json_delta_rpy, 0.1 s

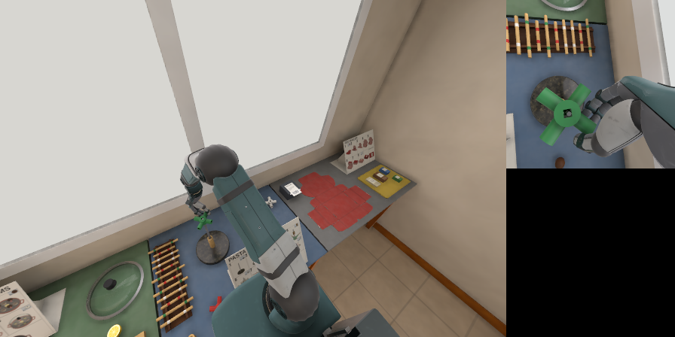R 543 115 319, -42 -42 -80, 58 56 -59, 22, tips 15 28 124, 24 66 125, 6 65 125. Base. Camera 14 134 1054, 65 -35 -67, -48 -88 0

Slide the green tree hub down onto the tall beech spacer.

{"arm": {"position": {"x": 0.1, "y": 0.4, "z": 0.3}, "rotation": {"roll": 0.0, "pitch": 0.0, "yaw": 0.3}, "grip": 0.22}}
